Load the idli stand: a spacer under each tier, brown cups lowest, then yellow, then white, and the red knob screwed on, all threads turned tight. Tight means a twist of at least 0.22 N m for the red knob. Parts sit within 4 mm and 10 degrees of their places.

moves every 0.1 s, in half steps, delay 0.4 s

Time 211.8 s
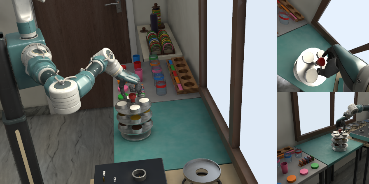C527 R476687605500600499596501529029t515516624i515577626m507544574r490540565l479539559e425639522

R499498503502408499500
R497500504500400500500
R496498505500392500500
R496498505500384500500e576516541
R496498505500382500500
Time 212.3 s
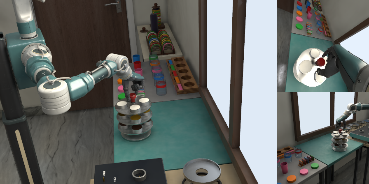C527 R476687605500600499544501590029t515516624i515577626m507544574r490540566l479539559e417637518

R497498504500380500500
R495500503498380501500
R494498501497380499500e577514573
R496498500497382499500
R496498500497396499500e552504561
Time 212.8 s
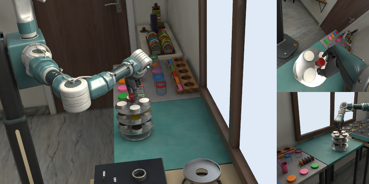C527 R476686605501600500453500588029t515516624i515577626m507544574r490540566l479539559e433641527

R497500499497418499500e538490546
R497498499497450499500e524476528
R497500499497478499500
Re505486504
R498498501499498498500
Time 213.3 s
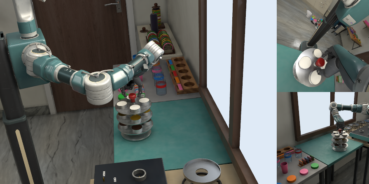C527 R476686606500600501401500512029t515516624i515577626m507544574r490540566l479539559e450644544

hold
R496500502
hold
hold
hold
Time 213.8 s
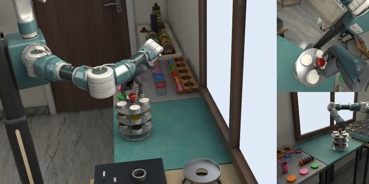C527 R476686605501600500400501496029t515516624i515577626m507544574r490540566l479539559e453640547

R496500502501502502500t500504501i499495500
hold
Rt500505500i500494500
Rt500505500i500494500
Rt500505500i500494500
Rt500504500i500494500
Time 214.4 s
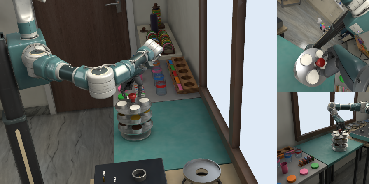C527 R476687605500600500400500497027t515518624i515575626m507544574r490540566l479539559e453640547

Rt500505500i500498500
Rt500504499i501495499
Rt501508498i502490497m500500498r500500498l500500498
R497500504500514500500t501512497i502486496m500500497r500500497
R497500504500538500500m500500497l501500497
R499498503500568500500i501488497m500500497r500500497e472496463
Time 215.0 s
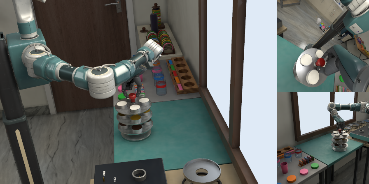C527 R476687605500600500400500497017t515524625i515569626m507544574r490540566l479539559e453640547

R499498503499594498500m500500497r500500497l501501498
R499498503499612498500m500500497l500500498
R498498501500618500500m500500497r500500497l500500498
R500498500502620499500
R498498501502620499500m500500497r500501497l500501498
R498498501502618499500
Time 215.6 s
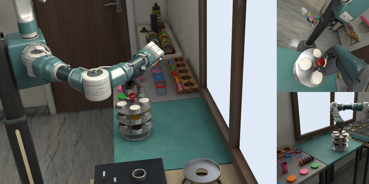C527 R476687606500600499407500537016t515524624i515567625m507544569r490540562l479540556e448640540

R498498501502614499500m500500497r500501498l500501498
R498498501500610500500
R498498501500602500500
R498498501500596500500t502511497m500501499r500501499l500501499
R496498502502592499500
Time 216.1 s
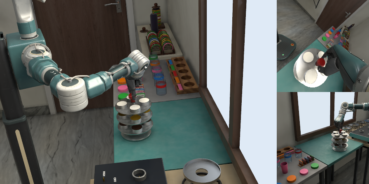C527 R476687605500600499483501599016t515524624i515567625m507544565r490541558l478541553e429639524

R496500502500592500500
R496498502500592500500
R496498502497598499500
R496498502497602499500
R496498502498610501500
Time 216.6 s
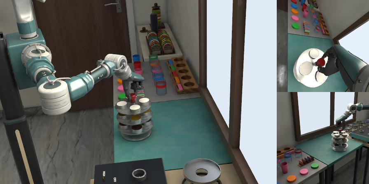C527 R476687605499600500564501577017t514524624i515567625m507545563r490542556l478542551e417637518

R496498502500614500500t502509499i501491498r500501500e604502570
R496498502497602499500t501503499i501496499
R496498502496580500500t500499500i500501500r500499500
R496498502496548502500t501499500r500499500
R496498500t501499500i500502500
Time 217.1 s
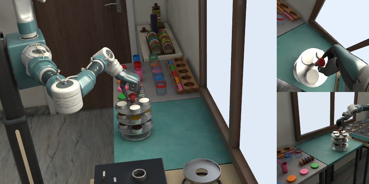C527 R476687605500600500600500503017t514524624i515567625m507545563r490542556l478542551e429640524

R495500498498482501500t501498500i500502500
R497500499498450501500t500495500i500506500m500500501r500500501l500500501
R497500499500418500500t500496500i500506500m500499505r500500503l501498503
R498498501500398500500t501497500i500504500m500499506r500499503l501497504
R496498502500390500500m499500506r500499507l500499504
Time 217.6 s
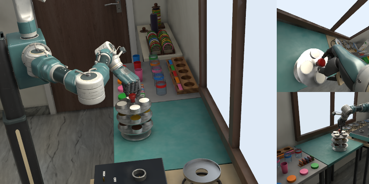C527 R476687605500600500585500448020t514522624i515570626m507545563r490542556l478542551e444640537

R499498503500392500500m499500506l500499502
R500500504503398501500m500500505l500500502
R500498504503404501500r500500502
R499498503502406499500m500500502r500500502l500500502
R498498501502408499500
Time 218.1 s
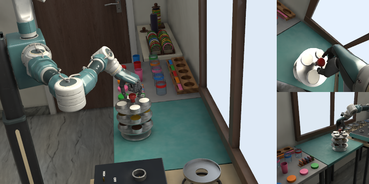C527 R476687605499600499599501513027t515518624i515576626m507544569r490541560l478539555e427638523

R499498503503408501500l500500502
R499498503503404501500l501500502
R497500504500396500500
R496500502500390500500
R496498505500384500500
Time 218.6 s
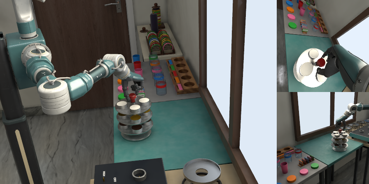C527 R476687605500600499557501582027t515518624i515576626m506544574r490540566l478539558e418637518

R496498505500380500500e583500556
R495500503500380500500
R496498502500380500500
R494500501498380501500e571504571
R496500500497388499500t500504501i500495500
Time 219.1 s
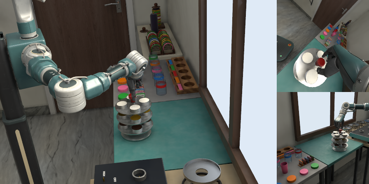C527 R476687605500600499472500596027t515518624i515576626m506544574r490540566l479539560e431640526

R496500500497408499500i500494500
R496500500497434499500t500505500i500494500
R496500500499464498500t500506500i500494500
R498500501499486498500t500506500i500494500
R498500501t500500499i500493500e505494504
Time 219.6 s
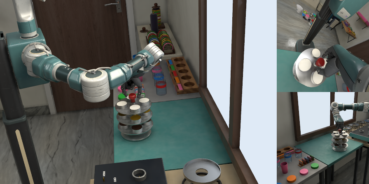C527 R476687606500600501404500527026t515518624i515575626m506544574r490540566l479539560e450640542

Rt500504499i500495499
Rt500508498i501491497m500500498r500500498l500500498
Rt501513497i502488496m500500497r500500497
R498500501500502500500m500500497l501500497
R497498499500520500500i502488497m500500497r500500497
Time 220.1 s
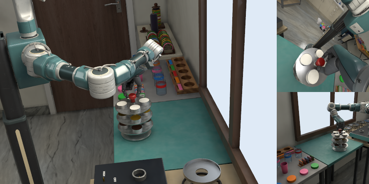C527 R476687606500600500400500496017t515524625i515569626m506544574r490540566l479539560e453640547

R496498497500546500500t501510498m500500497r500500497l501500498
R498498496500578500500m500500497l500500498
R499498498500602500500m500500497r499500497l500500498
R499498498500616500500e432496427
R497498499502620499500t504511498m500500497r500501497l500501498
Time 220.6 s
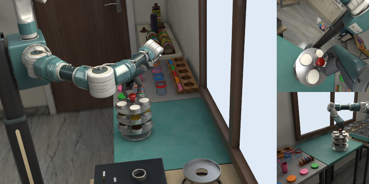C527 R476687606500600500400500501015t515525624i515568625m506544571r491540563l479539557e453640547

R497496499502620499500
R497498499500620500500m500500497r500501498l500501498
R497498499500620500500
R497498499500618500500
R496498500502610499500m500501499r500501499l500501499
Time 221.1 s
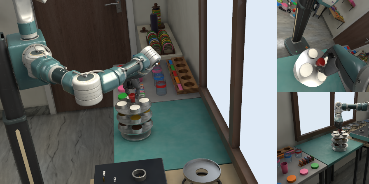C527 R476687606500600499433500574016t513525624i515568625m506544566r490540559l479540554e440639532

R496498500502600499500
R496498502502594499500
R496498502500592500500t504510498r499501499
R495498503499592498500
R495498503499596498500
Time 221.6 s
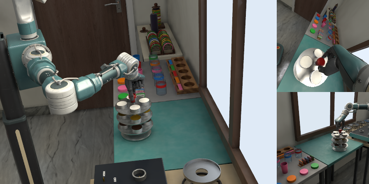C527 R477687605499600499526501597016t514525624i515568625m506544563r490541557l478541552e421638520

R495498503499600498500
R496498505500604500500e574504538
R496498505498612501500
R497498504497612499500t502507498i501492498
R497498504496596497500t500502500i500498500
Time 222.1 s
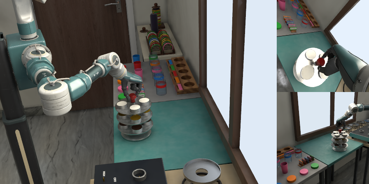C527 R477687605499600500587501549016t515525624i515568625m506545563r490543556l478542551e418638519

R497496504496570497500t501500500i500501500e565496554
R497498504499540498500t501499500i500502500
R498498501500510500500t502499500i500502500
R498498501500474500500t501498500i500503500
R498498501500440500500t501495500i500506500m500499503r500499502l500499501
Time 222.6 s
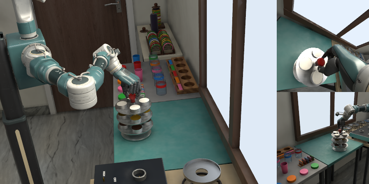C527 R476687605499600500593501463017t514524624i515568625m506545563r490543556l478542551e440641532

R496500502500410500500t500494500m500499507r501497503l500500503
R496500500500394500500t500497500m500498507r500498506l500499503
R498498501502390499500m500500506r500499504l501498506
R499496503502392499500t500501500m500500505r500500503
R500498504502398499500r500500502l500500503
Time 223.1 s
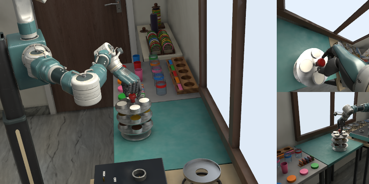C527 R477687605499600500593501464023t515520624i515572626m506545563r490542556l478542551e440639532

R500498504504404498500r500500502l500500502
R499498503504408498500r500500502
R499498503502410499500r500500502
R498498501502408499500r500500502
R499498503502402499500
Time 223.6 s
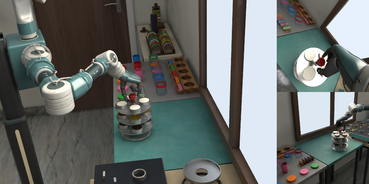C527 R476687605499600499586502551027t515518624i515576626m506543573r490540562l478539558e419638519

R497498504502394499500
R496498505500386500500
R496498505500382500500e582502549
R495498503500380500500
R495498503500380500500
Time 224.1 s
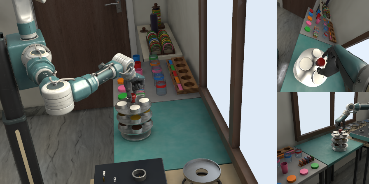C527 R477687605500600500524500597027t515518624i515576626m506543574r490540565l478539559e421638520

R494502501500380500500e577504570
R496500500499380498500t500501500i500499500
R496500500497394499500t500505500i500494500
R496500502497414499500e543496552
R496500500497444499500t500505500i500494500
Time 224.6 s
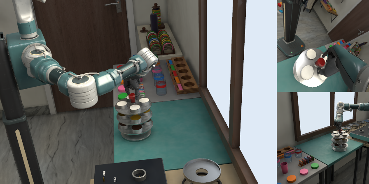C527 R476687605500600501431499573027t515518624i515576626m506543574r490540566l478539559e440640533

R497498499499472498500t500505500i500494500
Ri500494500
Rt500501499i500498499
R496500502498500501500t501505499i501493498
Rt501510498i502489497m500500497r500500497l501500497
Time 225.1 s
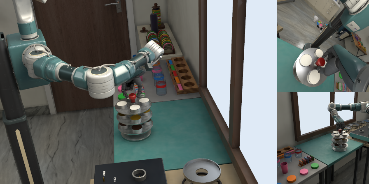C527 R476687606499600501400499501019t515522625i515570626m506543574r490540566l478539559e453639546

Rt501512497i502488497
R498498501499506498500m500500497r500500497
R497496499499526498500m500500497r500500497l501501498
R497496499501554497500t501511498i501488497m500500497l501501498
R498496501501586497500t502511498m500500497r500500497l500500498
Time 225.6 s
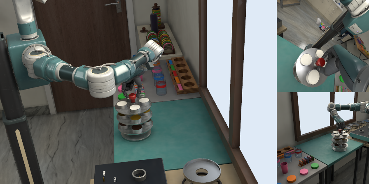C527 R476687606499600500400499497017t515524624i515568625m506543573r490540565l479539559e453640547

R498496501501608497500m500500497r500501497l500500498
R498496501502618499500
R500496500502620499500m500500497r500501498l500501498e424492429
R500496500502620499500
R500496500502620499500
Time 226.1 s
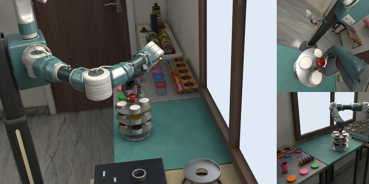C527 R476687605500600500404500529016t514524624i515568625m507543568r490540560l479540555e449640541

R497496499502618499500m500501498r500501499l500501499
R498496501502610499500
R498496501502582499500
R498496501502554499500m500501500r499501499
R498496501501536497500
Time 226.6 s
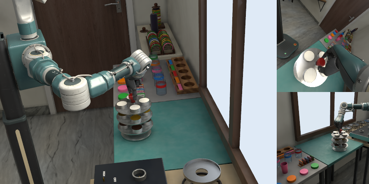C527 R476687605500600499474501597016t514524624i515568625m507543564r490541557l479541552e430639525

R498496501501532497500
R496496502499530498500
R496496502500530500500
R496496502500530500500
R496496502500538500500
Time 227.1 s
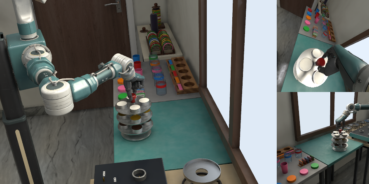C527 R477687605500600500537500593017t514524624i515568625m507545563r490542556l478542551e419638519

R496498502500558500500
R496498502500578500500
R496498502500592500500
R498498501500600500500
R498498501500606500500e577504539
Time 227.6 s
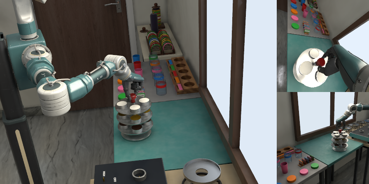C527 R476687605500600500561500579017t514524624i515568625m507545563r490542556l478542551e417638518

R496498502500612500500
R496496502497610499500t502507499i501493499
R496496502497594499500t500501500i500499500e590502568
R498496501497568499500t500499500i500501500
R497496499498536501500t501499500i500502500
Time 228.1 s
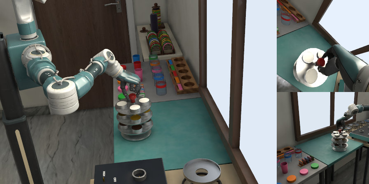C527 R476687605500600500599500514017t514524624i515567625m507545563r490542556l478542551e426639522

R496500500498504501500t501499500i500503500
R496502500498470501500t501498500i500503500
R496502502498438501500t501495500i500506500m500499503r500499502l500499502
R498500501499408503500t501496500m500499506r500499504l501498503
R496498502501392502500l501498506
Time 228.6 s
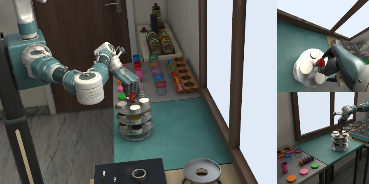C527 R477687605501600500586499448020t513522625i515569625m507545563r490542556l478542551e444640536

R498498501500390500500m500500506r500499506l500500504
R499498503501394497500m500500505l500500503
R499498503502400499500m500499505r500499505l500500502
R499498503502404499500r500500502
R499498503502408499500t500501500r500500502
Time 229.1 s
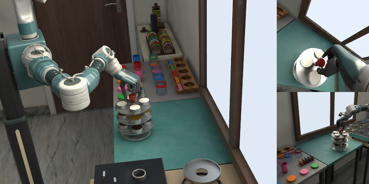C527 R476687605499600499600501501027t515518625i515575625m507544568r490541560l479540555e430639525

R499498503502408499500l501500501
R499498503500408500500
R497498504500400500500
R497498504500392500500l500499501
R497498504500386500500
